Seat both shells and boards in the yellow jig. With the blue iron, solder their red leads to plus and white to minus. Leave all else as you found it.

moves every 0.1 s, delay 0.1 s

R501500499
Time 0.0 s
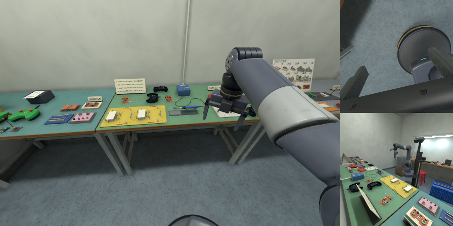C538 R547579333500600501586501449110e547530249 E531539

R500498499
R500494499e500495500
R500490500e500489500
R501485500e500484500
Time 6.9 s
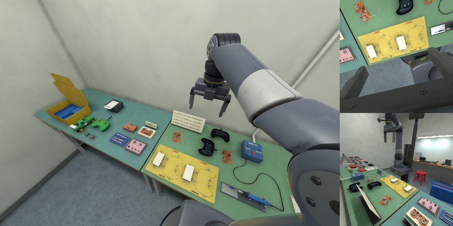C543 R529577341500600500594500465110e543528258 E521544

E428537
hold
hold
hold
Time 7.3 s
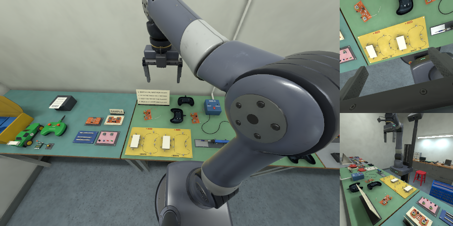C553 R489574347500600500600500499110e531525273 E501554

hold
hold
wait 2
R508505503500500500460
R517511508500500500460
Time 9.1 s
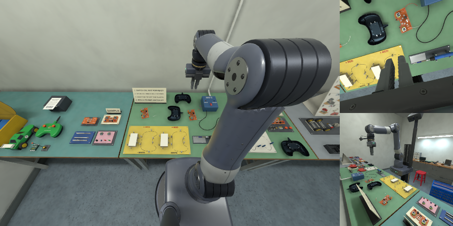C554 R532608371499600500600501500005e536528289 E500554

R541529520
R540529520
R538530520
R536530519
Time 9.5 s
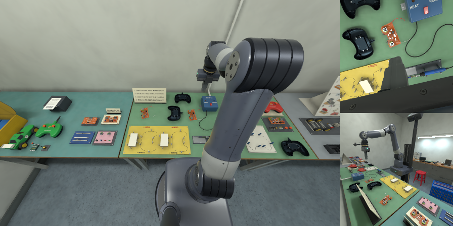C554 R550621380499600500600501500000e541533302 E500554

R533532516
R530533515
R526534513
R524534512
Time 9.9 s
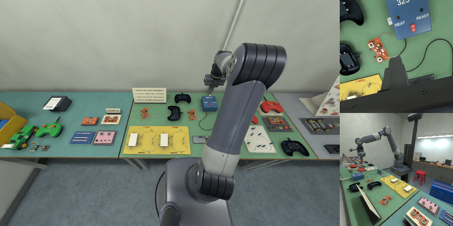C554 R564635388499600500600501500000e548540314 E500554

R522534511
R520533509
R516527507
R511520505
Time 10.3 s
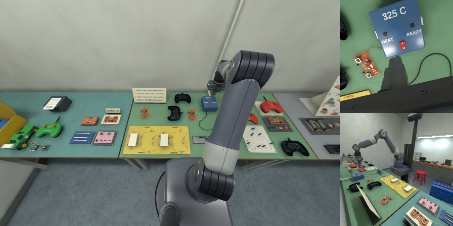C554 R574650394500600500600500500000e554549323 E500554

R505510502
R502502500
hold
R500499499500501500500
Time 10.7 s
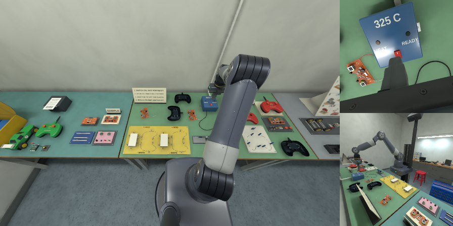C554 R577656395500600500600500500000e556553326 E500554

hold
hold
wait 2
R500498498
hold
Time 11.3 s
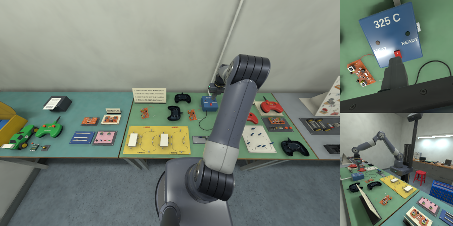C554 R577656395500600500600500499000e556553326 E500554

hold
hold
R500507500
R500516502
R501524503
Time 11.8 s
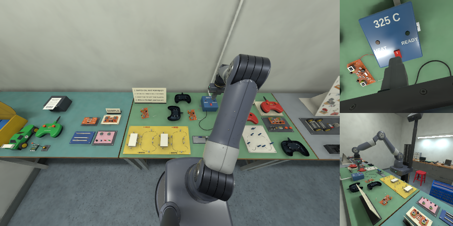C554 R577657395500600500600500499000e556553327 E500554

R501527502500499500500
R501521501
R500512499
hold
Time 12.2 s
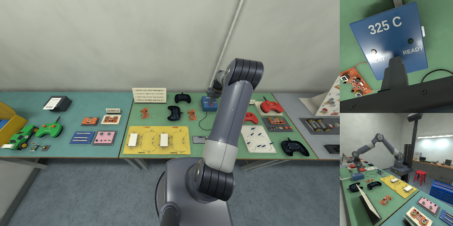C554 R577667396500600500600500500000e558559331 E500554

R500502498
R500501498
hold
R500500498
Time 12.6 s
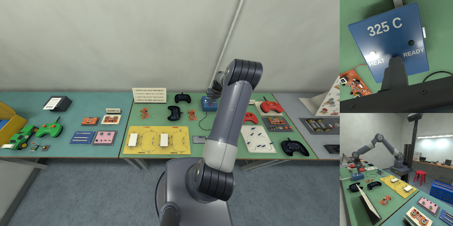C554 R577668397500600500600500500000e558559331 E500554

R498493499500502500500
R494486501500505500500
R482483508500515500500
R471486514500526499540
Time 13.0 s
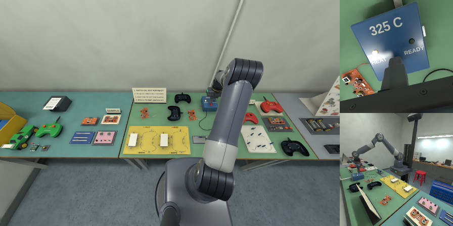C554 R576666397500600500600500497000e557558330 E500554

R463490518500533499540
R461494519500535500540
R460497519500535500532
R460499519501535500500
